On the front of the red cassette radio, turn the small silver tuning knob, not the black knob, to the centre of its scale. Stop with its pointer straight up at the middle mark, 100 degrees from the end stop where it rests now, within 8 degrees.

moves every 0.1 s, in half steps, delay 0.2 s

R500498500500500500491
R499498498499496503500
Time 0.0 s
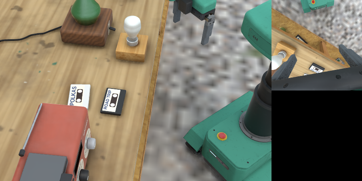C550 R539676452501600501559500419110e584581481

R495498492502488506482
R487502480504474514500
R475506464505460523491
R465510453508448531500
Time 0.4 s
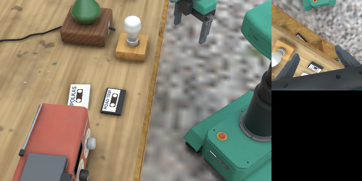C550 R538676450497600501564503424092e584581480

R459514443515440535491
R456520435521436537500
R456524431524434537491
R455526429528436537500
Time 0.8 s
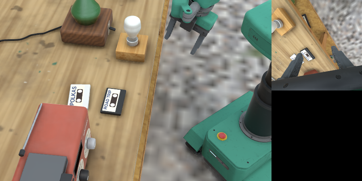C550 R529680437470595505588529463074e589584465

R454528427533438536490
R453532426537440536500
R453530426540444536495
R454532425544446536500
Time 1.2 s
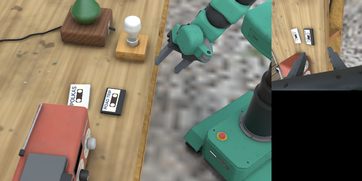C550 R519687422444582508582555515055e595594444

R455532426550448534500
R457530428553452535500
R458532430556456536500
R461530432559462533500
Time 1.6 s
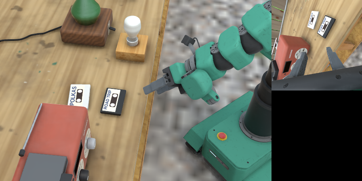C550 R509693408425565510557558559050e600609427

R463530431562466534500
R468526442560470531500
R473518451550476527500
R482510464537484521500e481558486
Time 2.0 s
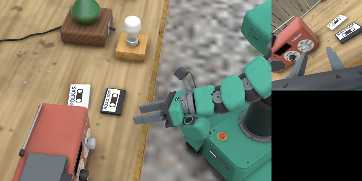C550 R500700393409540511525532591050e601633413

R489504479525490513500e484530486
R495500489513496509500e493518493
R498496497505498504500
hold
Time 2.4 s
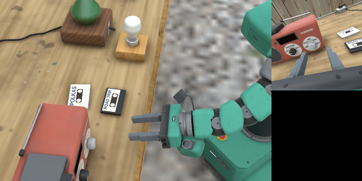C550 R496702386404525511513509599050e596646409

hold
R501498502
hold
hold
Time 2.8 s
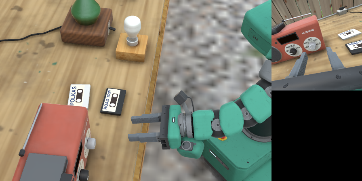C550 R496702386404524510512508599050e596647409

R499496503
hold
R501496502
hold
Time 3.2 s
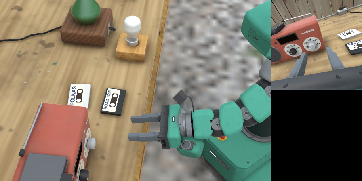C550 R496702386404524510512509599050e596646409

hold
R489502498
R477510493
R462520489
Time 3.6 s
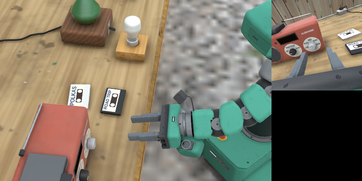C550 R496702386403524510512509599050e596646409

R453526485
R445528488
R446524489
R445522495
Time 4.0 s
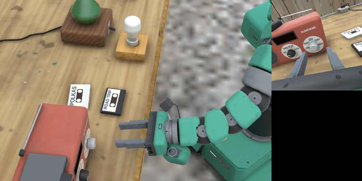C550 R485708383404525511513508599050e582654410

R449518494498498501500
R457514499
R465508501
R478504500
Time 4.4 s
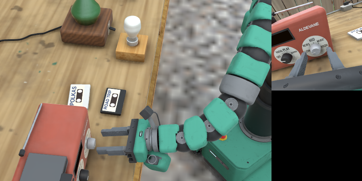C550 R474713382404525511514509599050e571662412

R487500501
hold
hold
hold
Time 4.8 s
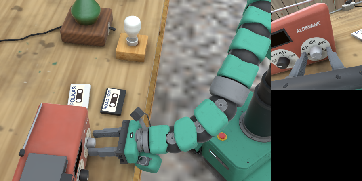C550 R470714382404525511513509599050e568664413

hold
hold
R502496499
hold
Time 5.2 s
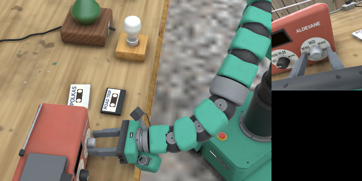C550 R470714382404524510513509599050e568664413

hold
hold
R502498499500500500494
R502500499500500500477
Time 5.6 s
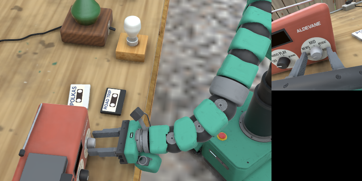C550 R470714382404524510513509599050e568664413

hold
hold
R501498502493502500500
R501498502482504502497
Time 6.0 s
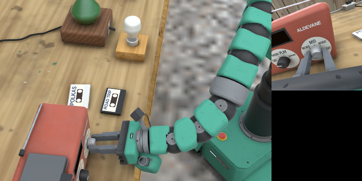C550 R470714381404524510513509599029e568664413

R501498502467508504500
R501498502456512505500
R501498502448514504500
R501498502447516506507
